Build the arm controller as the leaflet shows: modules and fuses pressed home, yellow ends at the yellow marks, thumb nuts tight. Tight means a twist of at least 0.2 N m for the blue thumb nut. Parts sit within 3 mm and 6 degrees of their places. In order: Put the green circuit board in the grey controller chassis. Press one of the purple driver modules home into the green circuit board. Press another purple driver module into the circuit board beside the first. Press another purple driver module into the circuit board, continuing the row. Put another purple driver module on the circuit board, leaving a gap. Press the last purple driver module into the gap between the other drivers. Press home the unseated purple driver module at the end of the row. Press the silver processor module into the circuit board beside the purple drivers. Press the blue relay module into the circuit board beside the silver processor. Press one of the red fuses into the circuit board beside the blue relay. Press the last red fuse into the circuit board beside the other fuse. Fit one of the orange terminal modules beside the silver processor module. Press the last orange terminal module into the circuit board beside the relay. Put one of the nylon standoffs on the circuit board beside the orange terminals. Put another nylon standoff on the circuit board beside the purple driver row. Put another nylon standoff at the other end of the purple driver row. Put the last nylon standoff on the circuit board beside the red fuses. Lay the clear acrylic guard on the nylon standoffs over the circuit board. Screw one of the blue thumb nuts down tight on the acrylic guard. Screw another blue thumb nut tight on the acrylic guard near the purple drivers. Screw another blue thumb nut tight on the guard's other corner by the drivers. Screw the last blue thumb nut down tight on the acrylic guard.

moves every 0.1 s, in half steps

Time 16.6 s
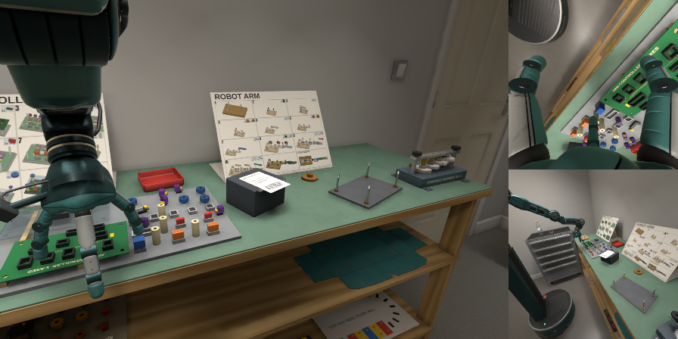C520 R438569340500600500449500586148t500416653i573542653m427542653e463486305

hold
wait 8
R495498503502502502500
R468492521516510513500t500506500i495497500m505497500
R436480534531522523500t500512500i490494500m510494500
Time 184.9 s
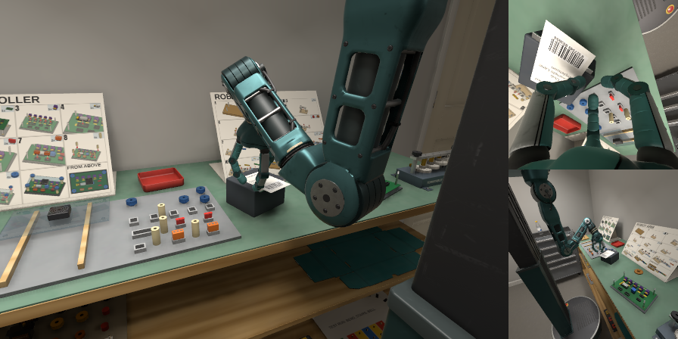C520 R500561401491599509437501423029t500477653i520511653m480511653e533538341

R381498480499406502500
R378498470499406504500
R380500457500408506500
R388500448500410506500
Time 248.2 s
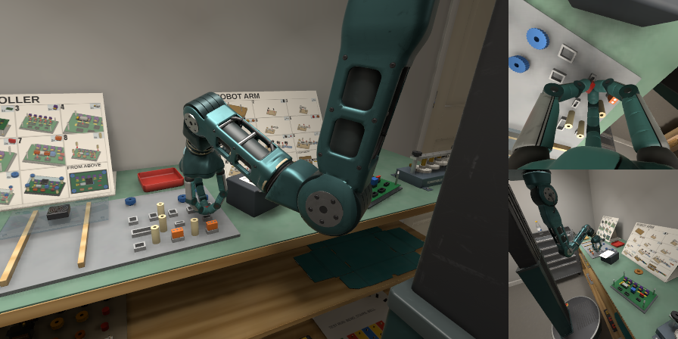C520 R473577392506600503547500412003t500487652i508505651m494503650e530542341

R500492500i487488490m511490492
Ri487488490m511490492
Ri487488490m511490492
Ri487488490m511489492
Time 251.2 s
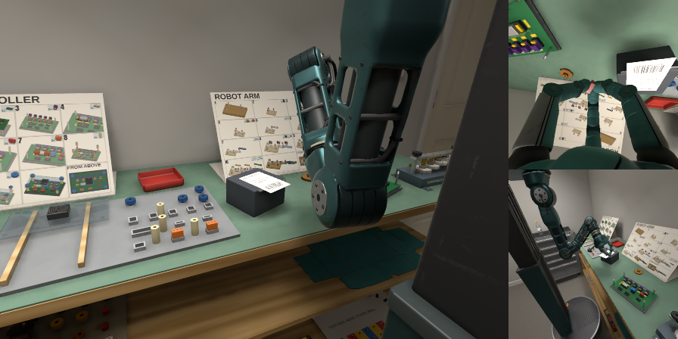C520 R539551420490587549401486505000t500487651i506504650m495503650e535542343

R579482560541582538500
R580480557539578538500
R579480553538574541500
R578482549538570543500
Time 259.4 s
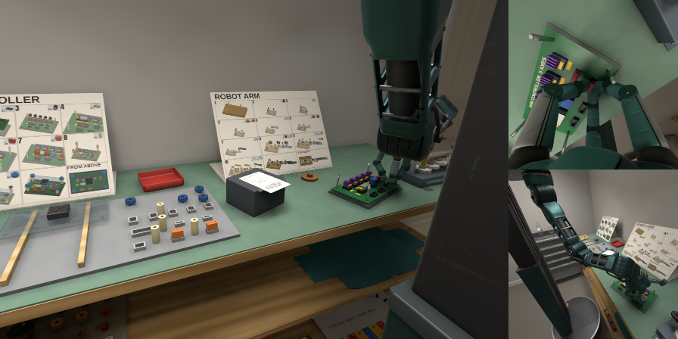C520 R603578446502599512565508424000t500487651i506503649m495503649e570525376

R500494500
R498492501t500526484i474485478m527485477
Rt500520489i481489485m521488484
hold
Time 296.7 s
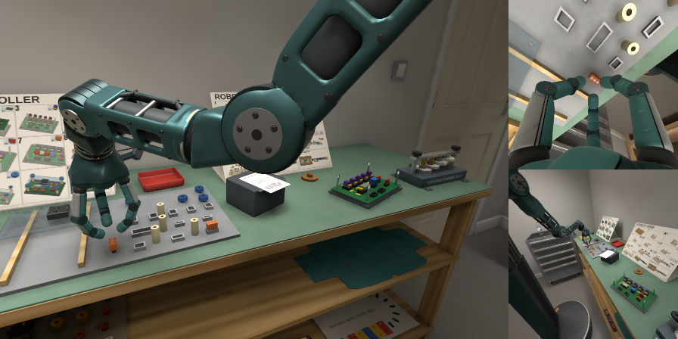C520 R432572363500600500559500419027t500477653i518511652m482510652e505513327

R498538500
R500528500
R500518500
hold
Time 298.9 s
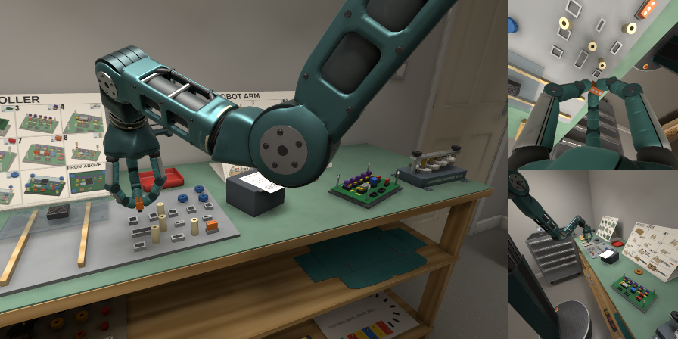C520 R448558371499600500546500411010t500488651i512507652m488507651e514518328

R621478559500528498500i481490488m519490488
R620494557499530496500i481490488m519490488
R618500557499530496500i481490487m519490488
R618502557500528498500i481490487m519490488
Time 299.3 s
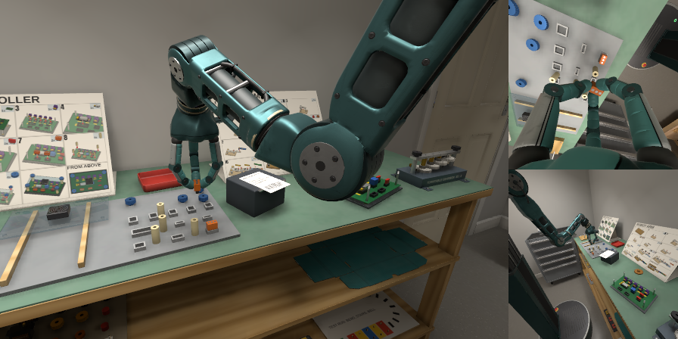C520 R474555384499600499526500403010t500489651i512507652m488507651e527522329

R620502557500528498500
R622500555500530498500i481490488m519491488
R622500555502530498500i481490488m519491488
R620500553502528498500i481490488m519491488
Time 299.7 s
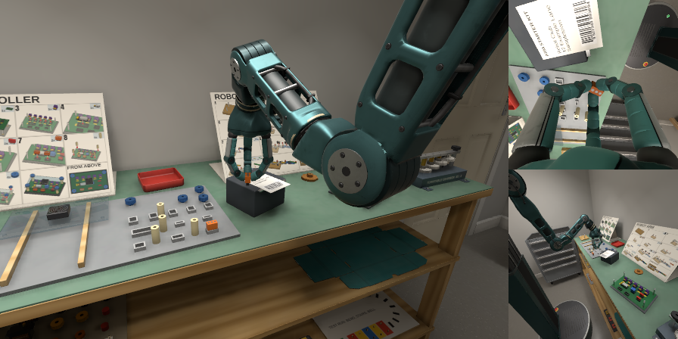C520 R500555396499600499504499400009t500489651i512507651m488507651e537524330

R617502550500528498500i480490488m519491488
R619500551500528498500i480490488m519491488
R619500551502528498500i480491488m519491488
R619500549502528500500i480491487m519491488
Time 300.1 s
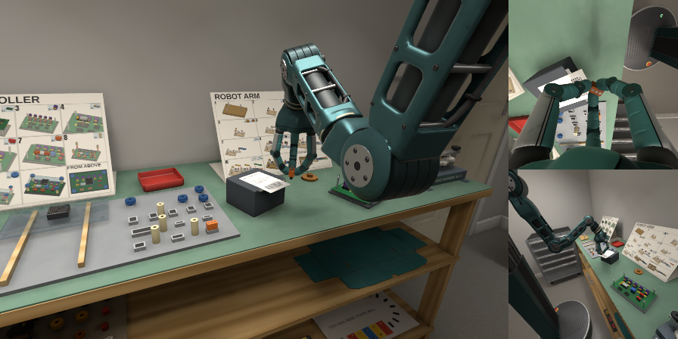C520 R526555407499600499483499401009t500489651i512507651m488507651e543524333

R619500547502528500500i480491487m519491488
R616500546502528498500i480491487m519491488
R617498548502530498500i480491488m519491488
R616500546500530498500i480491488m520491488
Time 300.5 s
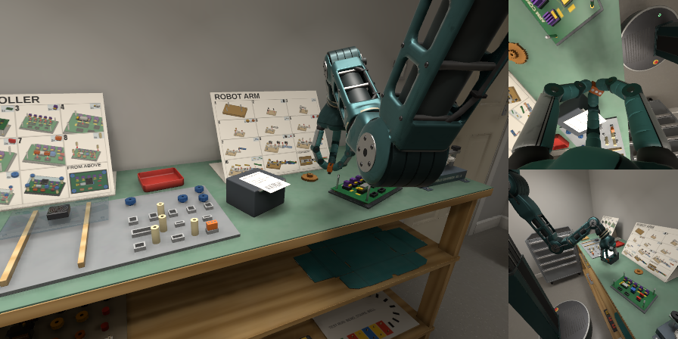C520 R552555417499600500462499407009t500489651i512507651m488507651e549523340

R616500544500528498500i480491487m520491488
R616500544502528498500i480491487m520492488
R614498542502526498500i480491488m520492488
R592498534502522498500i480491488m520492488
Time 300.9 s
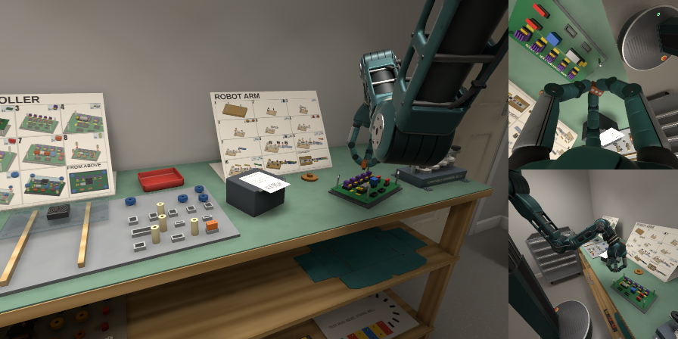C520 R577555426499600499444499417009t500489651i512507651m488507651e558518350

R563498523502516498500i480491488m520492488
R530500511i480491488m520492488
R507500505500502500500t500505497i485495492m514495492
Ri485495492m514495492
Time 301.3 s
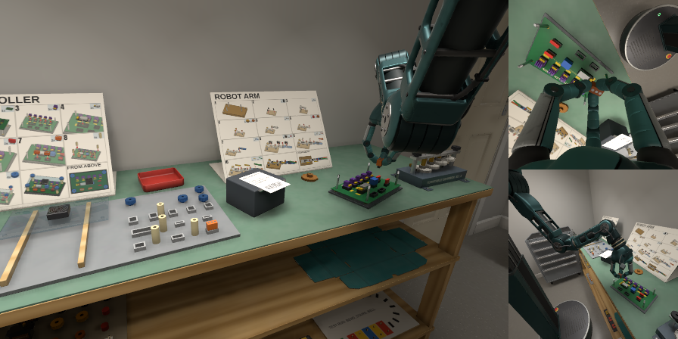C520 R586555429499600499438499422010t500488651i512507651m488507651e561515354

Ri485495492m515495492
R500502500i485495492m515495492
R500516500502506502500i485495492m515495493
R502536498503512508500i485495492m515495493
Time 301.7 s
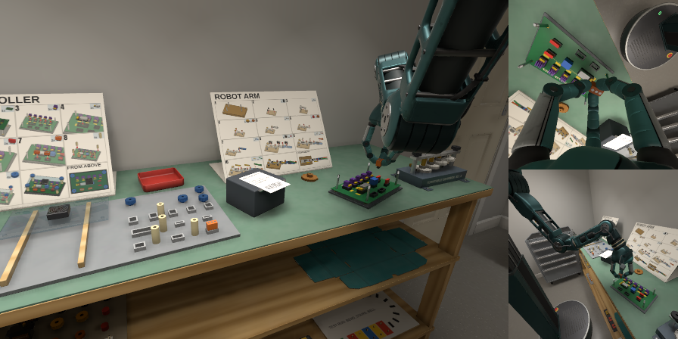C520 R586556429499600500437499423010t500488651i512507651m488507651e561515353

R504564497504518511500i485495492m515495493
R504580499506522513500t500506498i485495492m515495492
R502566500505516507500t500506497i484494491m516495491
R502540500503506504500t500508496i482493490m518494490
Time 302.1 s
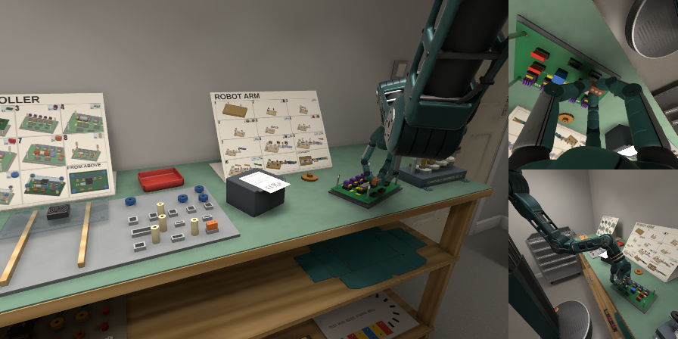C520 R587571429491600504427496432010t500488651i512507651m488507651e562517351

R500518500t500506497i483494491m516495491
Rt500505498i484495492m515496492
Ri484495492m515496492
Ri484495492m515496492
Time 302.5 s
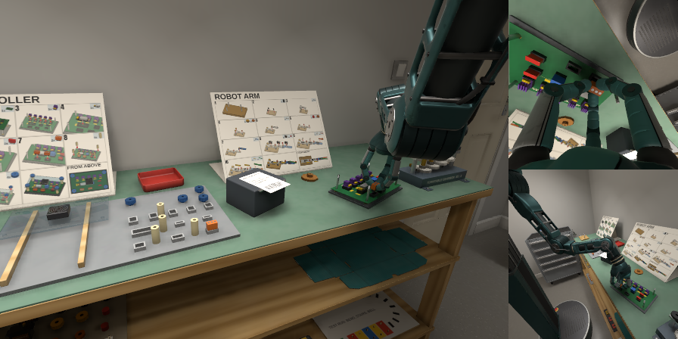C520 R587573429491599504427496432010t500488651i512507652m488507651e562517351

R500500500i484495491m515496492
R500504500i484495491m515496492
R502506500498500500500i484495491m515496492
R502508500i484495491m516496492
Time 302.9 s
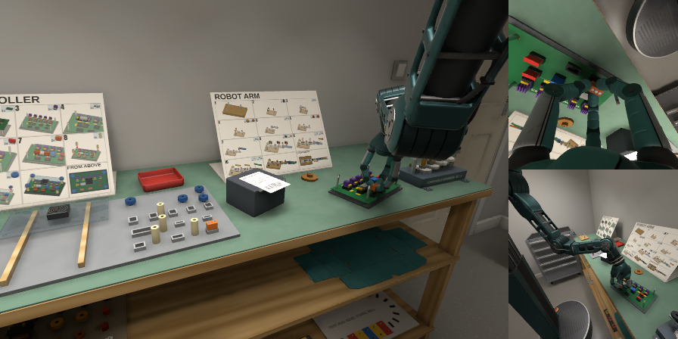C520 R587574429490599504427496432010t500488651i512507651m488507651e562517351

R500508502i484495492m516496492
R500508500i484495492m516496492
R498510500t500506497i483494491m517495491
R498514500t500508496i481493489m518494490
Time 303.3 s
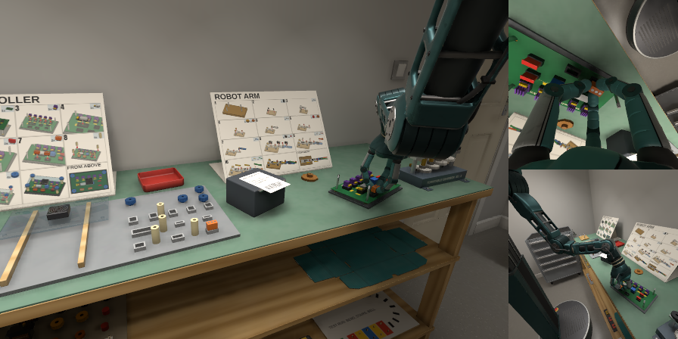C520 R587575429491599504427496432010t500488651i512507651m488507651e562516351

R498516500t500509495i479493488m520493488
R498514500t500510495i479492488m521493488
Ri479493488m521493488
Ri479493488m521493488
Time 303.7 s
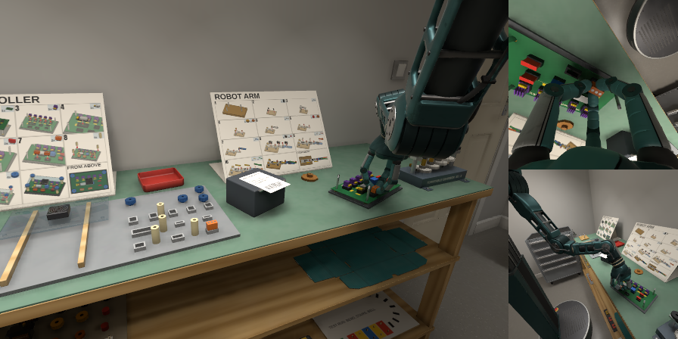C520 R587576429491599504427496432009t500489651i512507651m488507651e562516352

Ri479493488m521493488
Ri479493488m521493488
R498512500i479493488m521493488
R498514500i479493488m521494488
R498518500i479493488m521494488
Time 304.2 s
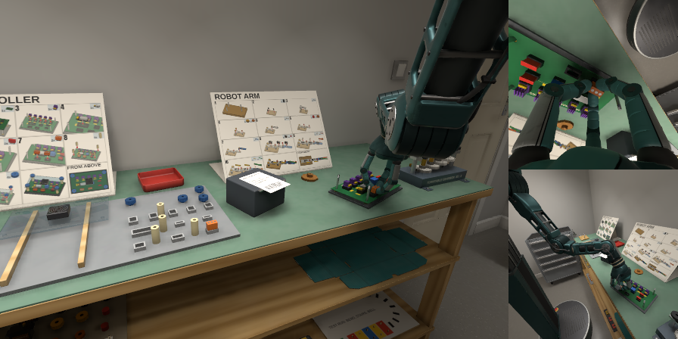C520 R587576429491599504427496432009t500489651i512507651m488507651e562516352

R496522501i479493488m521494488
R494522499t500509496i479493489m520494489
R496520499i479493489m521494489
R498522498i479493489m521494488
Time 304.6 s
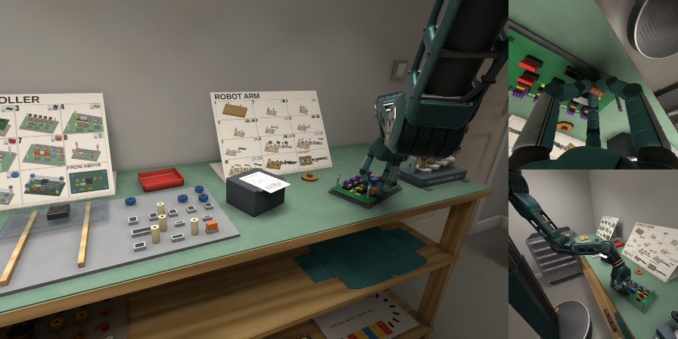C520 R587577429491599504427496432009t500489650i512507651m488507651e562516352

R499522496t500511493i482490489m518490489
R500524500
R498524502
R496524501
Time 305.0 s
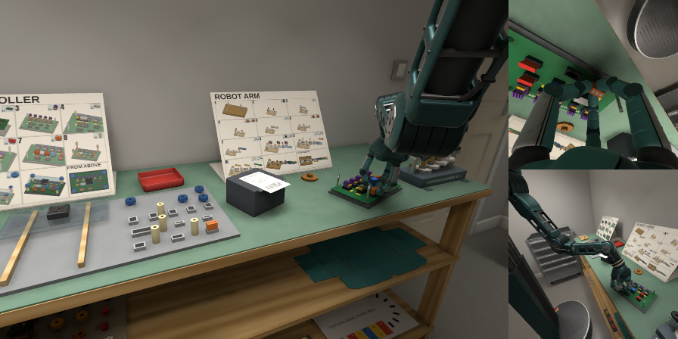C520 R587577430491599504427496432008t500490649i512507650m488507651e562516352

R494524499
R495524497
R499524496
R500524498
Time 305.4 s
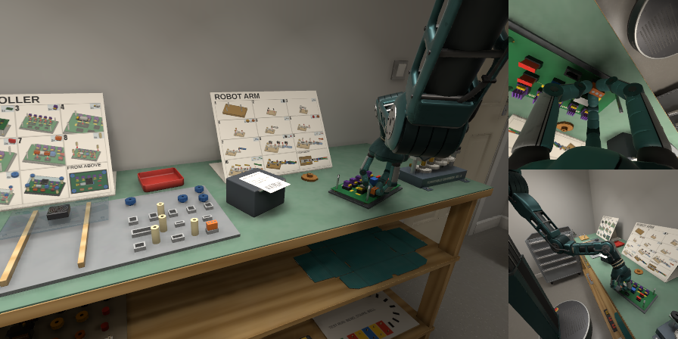C520 R587577430491599504427496432008t500490649i512507650m488507651e562516352

R498522500
R498516500
R498508498
R498502498
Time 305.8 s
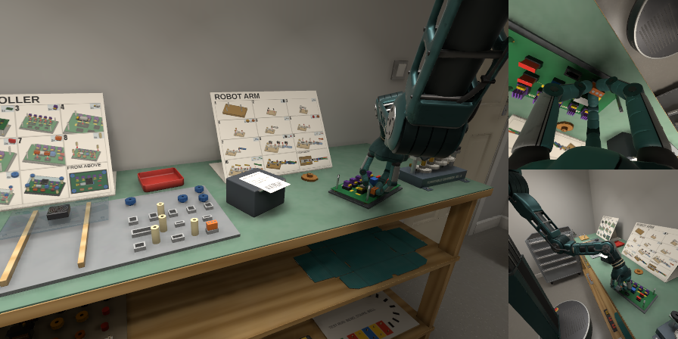C520 R587577430490599504427496432009t500490649i512507650m488507651e562516352

R498496498
R498492498
R498490498t500508497i484491492m515491492
Rt500510496i483490490m517490490
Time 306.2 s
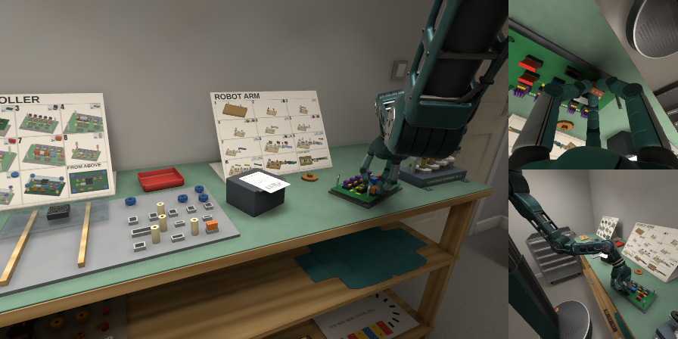C520 R587576429491599504427495432009t500489650i512507651m488507651e562516352

R500496498t500511495i482489489m518490489
Rt500511494
Rm518489488
Rt500508496i486492492m514492492
R500502498t500503499i495497498m505497498
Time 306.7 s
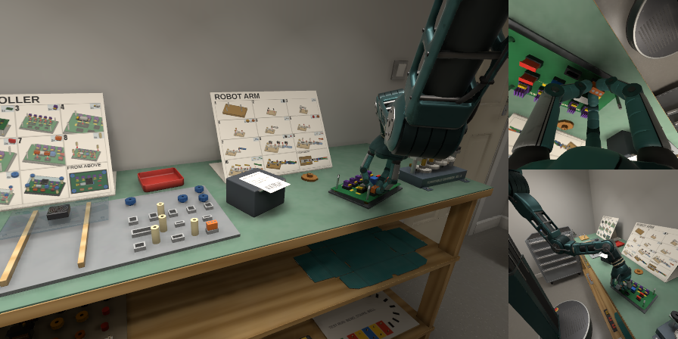C520 R587576429491599504427496432009t500490650i512507651m488507652e562516351

R500506498t500499500i501500500m499500500
Rt500499500
R498502500t500498499i501501499m499501499
Rt500498500i502501500m498501500
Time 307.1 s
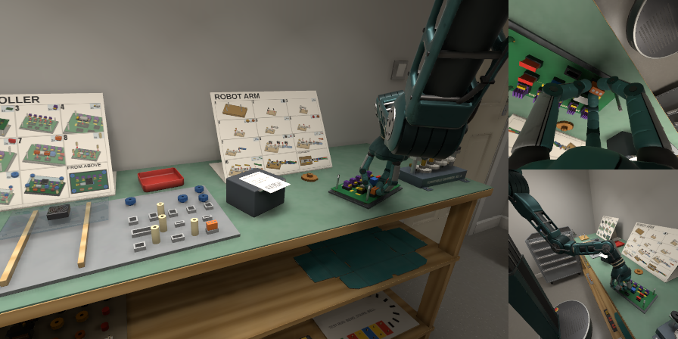C520 R587577429490599504427495432014t500487650i514508651m486508652e562516352

R498496500t500497500i502501500m497502500
R500480498i502501500
R499462496500504500500m499501500
R497442482500526500500t500498500
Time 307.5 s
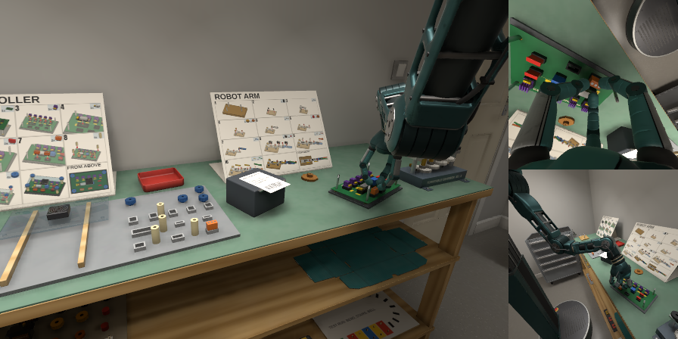C520 R587571429491599504425496434019t500485651i516509651m484509652e562517351

R490432465498548498500t500497501i501500501m499500500
R482446446498570498500t500496501
R474468434498584498500i501501501
R463488423496590499500t500498501
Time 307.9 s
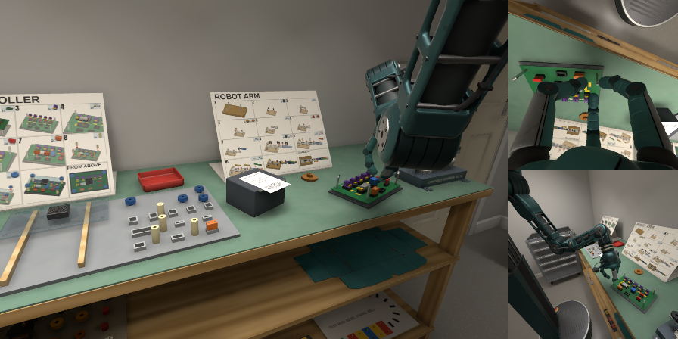C520 R582561416495600508402496483022t500481652i517510652m483510652e558519347

R458498424498592500500
R453500454513588504500
R450500491532582506500
R442496527547576514500
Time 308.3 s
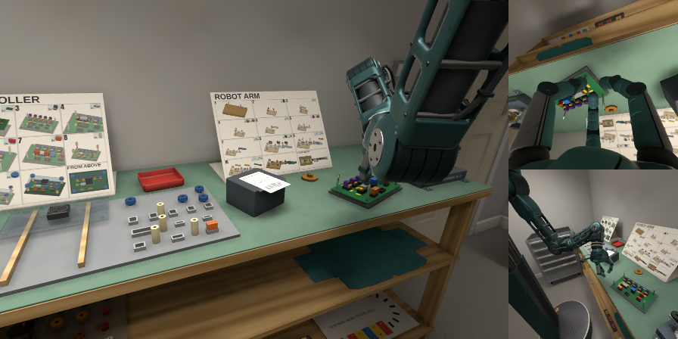C520 R572560410500596526411488544023t500480652i517510652m483510652e553522341

R433492553557572524500
R416490554558570536500
R402488543551568547500
R384490521537566558500
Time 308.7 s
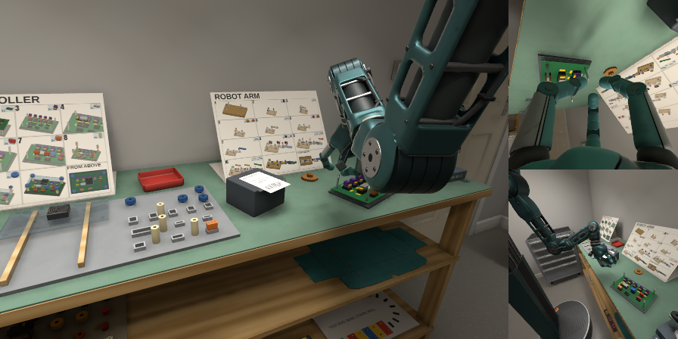C520 R553558421499578562452445568023t500480652i517510652m483510652e550524336

R370494502523564569500
R361498475503562573500
R359502453487560574500
R369508431472560566500
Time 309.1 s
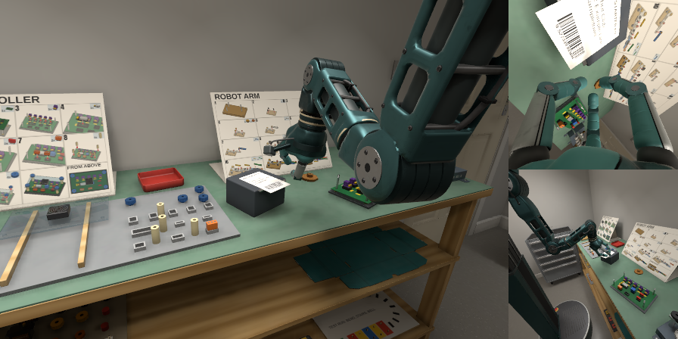C520 R523557415491576564519438576023t500480652i517510652m483510652e546525331

R382510412458560559500
R403510396445560545500
R424512386436562530500
R445510380431564513500
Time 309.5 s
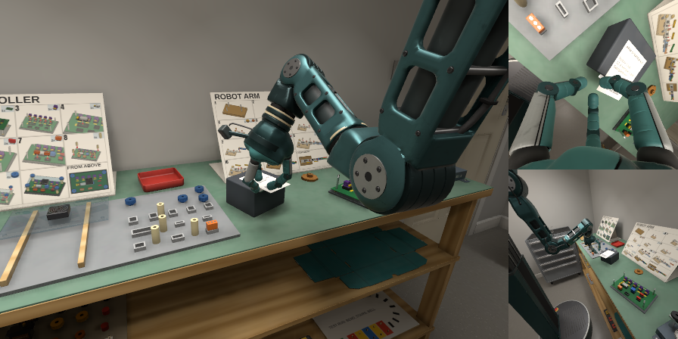C520 R504560391492594533568481571023t500480652i517510652m483510652e544526328

R460506383431566503500
R458502414445572498500
R447500453465578498500
R435500490482584501500
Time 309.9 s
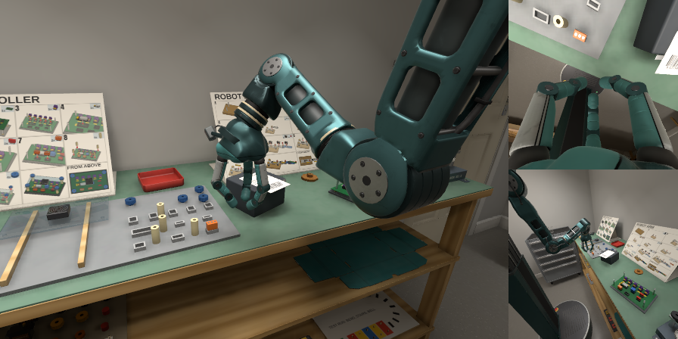C520 R494561374502600500596498527023t500480652i517510652m483510652e542526326

R431500513494588503500
R435500524502592502500
R446500526504588501500
R461500521505572503500
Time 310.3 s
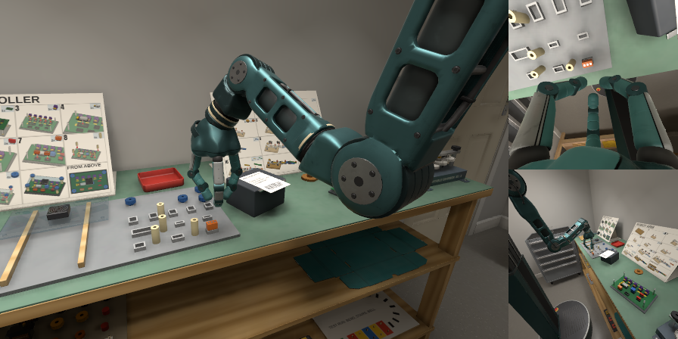C520 R481561379501600499593499464023t500480652i517510652m483510652e538525326

R477498517504552501500
R490500510502528502500
hold
R502500500
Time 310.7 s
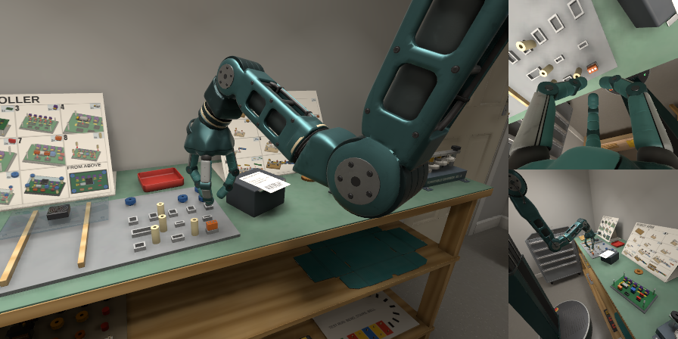C520 R479561380499600500585500448023t500480652i517510652m483510652e536525326

R502498500502500500500
hold
hold
R500522502500502500500
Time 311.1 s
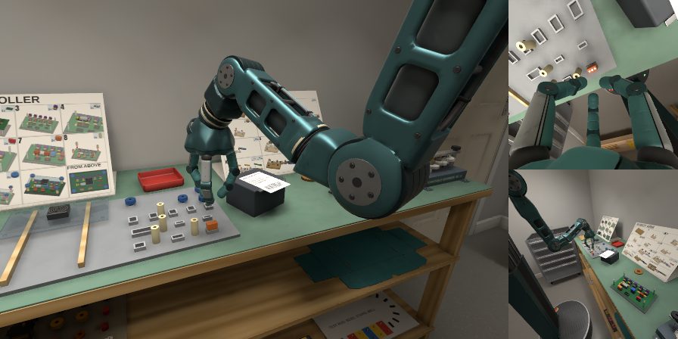C520 R479561380499600501585501447023t500480652i517510652m483510652e537525325

R501542506500506500500
R501548506500506498500
R499546506500506500500
R498542502
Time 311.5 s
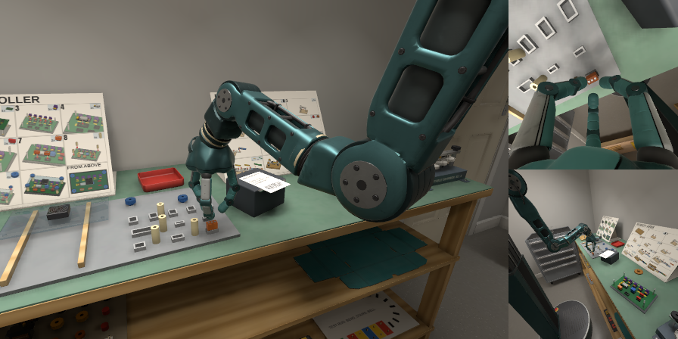C520 R479571382500600500583500444023t500480652i517510652m483510652e538526324

R500538500
R500534500500500500500
R500530500
R500518500
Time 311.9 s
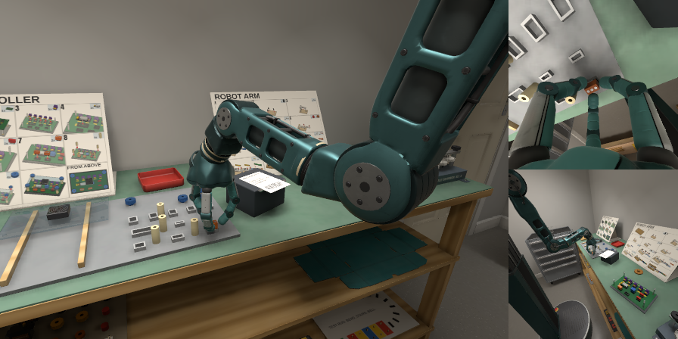C520 R479579381500600500582500443023t500480652i517510652m483510652e538526324

hold
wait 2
Rt500505500i496498500m503498500
hold
Rt500505500i496498500m503498500
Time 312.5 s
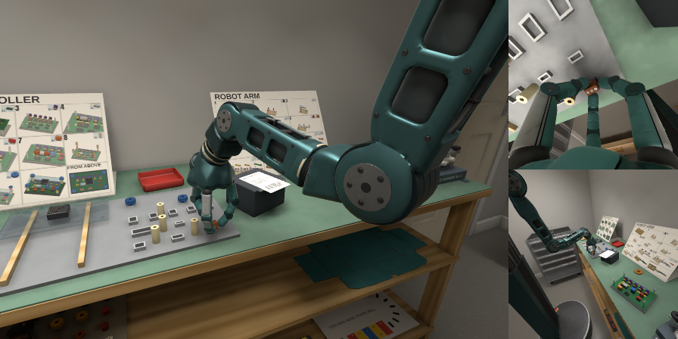C520 R479579381500600500583500444018t500484652i515509653m485509652e538526323

Rt500505500i496497500m504498500
R500498500t500499500i498499500m499500500
Rt500504498i493496497m506497497
R500494500t500510495i487493492m513493493
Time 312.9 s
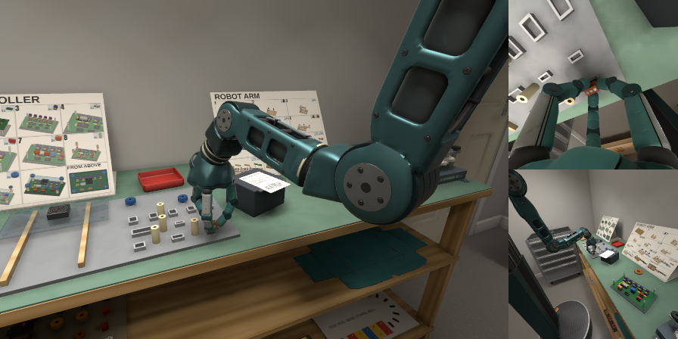C520 R479578381500600500583500444013t500485652i512507652m486508652e538526323

R500486500t500515492i483490489m518490489
R500474500
R504462501
R521444506m517490490
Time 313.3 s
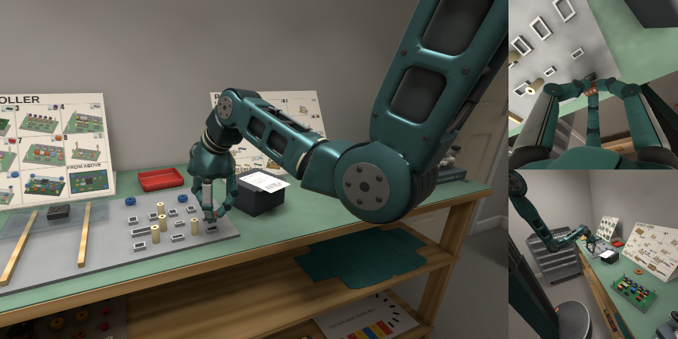C520 R480572382500600500583500444010t500487652i511506651m487507651e538526324

R545436510500498500500t500514492m517490489
R574452515500494500500i484491490m518489489
R597474521500494498500m517489489
R610490522498494498500m517489489
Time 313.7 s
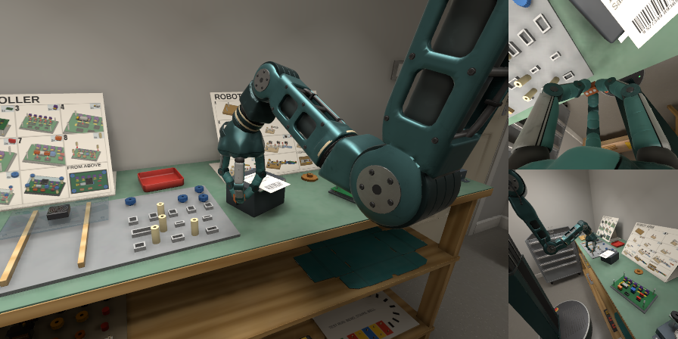C520 R497562385500600500584500446010t500487651i511506651m487507651e543527322

R610498524500494500500m517489489
R608502523500492500500
R606500523500492498500
R608500523500494498500
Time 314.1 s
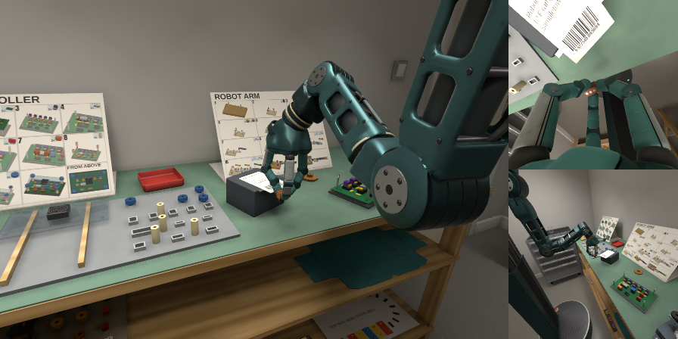C520 R521562390499600500587501451010t500487651i511506651m487507651e548527321

R608500525500494498500m517489489
R608502523500494498500m517488489
R608500525500494498500m517488489
R608500525500494498500m517488489
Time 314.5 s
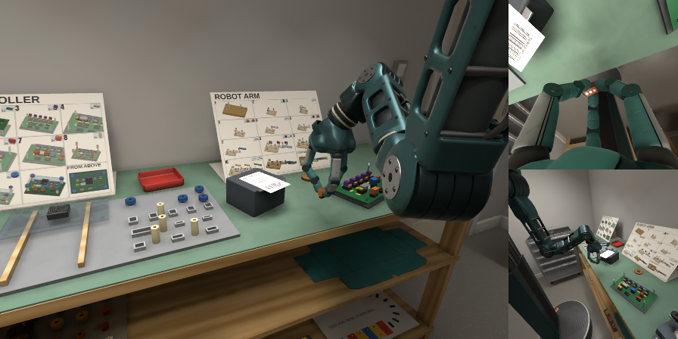C520 R544562396499600500589501455010t500487651i511506651m487507651e552527324

R608500523500494498500m517488489
R610500522500494498500m517488489
R610500522500494498500m517488489
R608500523500492498500m517488489
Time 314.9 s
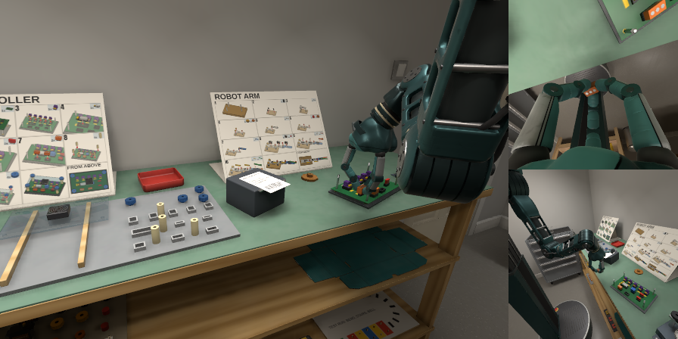C520 R568563400499600500592501460010t500487651i511506651m487507651e560524333

R608500525500492498500m517488488
R608498523500494498500m517488488
R608498523500494498500m517488488
R608500523500494498500i485491490m517488489
